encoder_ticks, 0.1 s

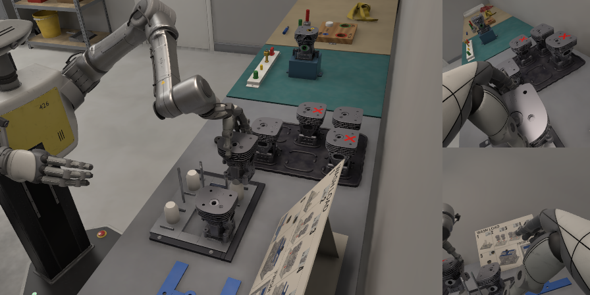R joints 45 51 5 140 -125 84 -89, 509 -129 311, 42 76 -49, 90 -29 33, 104, tips 9 -10 133, 25 112 135, 7 113 135, -11 113 131. L joints 123 43 -120 88 103 -91 157, 725 234 223, 24 1 -97, 13 -99 2, 92, tips 9 6 134, 25 -102 136, 6 -103 136, -11 -103 132. Torso joints 623. Base. Camera 1228 -530 885, -48 65 -59, 83 55 -6
2559,2633,2107,3643,622,3001,1036,104,9,-10,133,25,112,135,7,113,135,-11,113,131,3452,2536,687,3053,3221,1011,3830,92,9,6,134,25,-102,136,6,-103,136,-11,-103,132,623,0,0,2048

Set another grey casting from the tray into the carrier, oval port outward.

2559,2634,2108,3643,622,3001,1037,104,9,-10,133,25,112,135,7,113,135,-11,113,131,3443,2521,690,3047,3251,992,3877,77,7,-28,136,24,-81,137,6,-92,135,-11,-97,133,623,0,0,2048
